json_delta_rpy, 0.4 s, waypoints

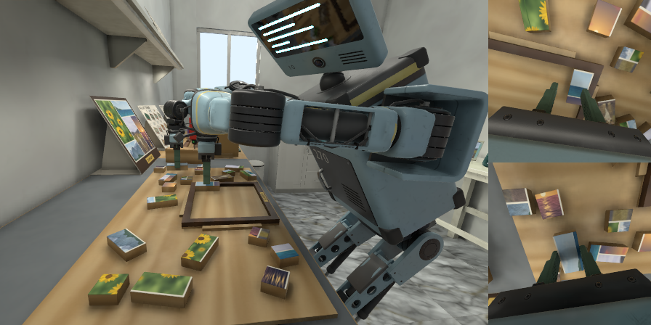R 621 -231 57, 1 0 -100, -13 99 0, 38. L 503 -41 60, 0 1 -100, -1 -100 -1, 44. Base. Camera 488 651 291, -15 -96 -25, -99 14 4

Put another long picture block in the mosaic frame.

{"right": {"position": {"x": -34.5, "y": 80.0, "z": 16.9}, "rotation": {"roll": -0.1, "pitch": 0.0, "yaw": 28.0}, "grip": 0.28}, "left": {"position": {"x": 13.6, "y": 117.7, "z": 9.1}, "rotation": {"roll": -0.1, "pitch": -0.1, "yaw": -3.8}, "grip": 0.47}}
